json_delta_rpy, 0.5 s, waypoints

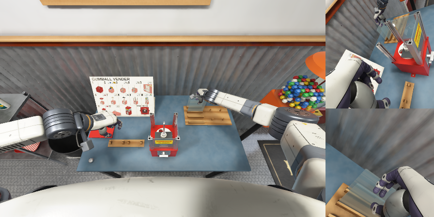R 665 -247 150, 6 0 -100, 100 0 6, 17, tips 15 30 124, 24 63 125, 6 63 125, -10 40 66, -21 39 59. L 362 213 329, 0 0 -100, -71 71 0, 20, tips 15 -23 124, 15 -71 125, 6 -44 74, -10 -40 66, -21 -39 59. Base. Head 0 56. Camera 121 0 863, 56 0 -83, 0 -100 0

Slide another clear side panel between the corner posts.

{"right": {"position": {"x": -0.1, "y": 0.0, "z": -0.2}, "rotation": {"roll": -0.1, "pitch": -0.2, "yaw": 0.2}, "grip": 0.03, "thumb": {"thumb_x": 0.1, "thumb_y": 6.1, "thumb_z": 0.0}, "index": {"index_x": 0.1, "index_y": -9.6, "index_z": 0.1}, "middle": {"middle_x": 0.0, "middle_y": -8.4, "middle_z": 0.1}, "ring": {"ring_x": 0.0, "ring_y": 0.0, "ring_z": -0.3}, "little": {"little_x": 0.6, "little_y": 0.1, "little_z": -0.4}}, "left": {"position": {"x": 0.2, "y": 0.1, "z": -0.1}, "thumb": {"thumb_x": 0.1, "thumb_y": 0.3, "thumb_z": 0.0}, "index": {"index_x": -0.1, "index_y": 0.4, "index_z": -0.1}, "middle": {"middle_x": -0.3, "middle_y": -0.4, "middle_z": -0.3}, "ring": {"ring_x": 0.0, "ring_y": 0.0, "ring_z": -0.4}, "little": {"little_x": 0.6, "little_y": -0.2, "little_z": 0.2}}, "base": {"forward": 0.0, "left": 0.3, "turn_left": 0.0}, "head": {"pan": -0.1, "tilt": 0.0}}
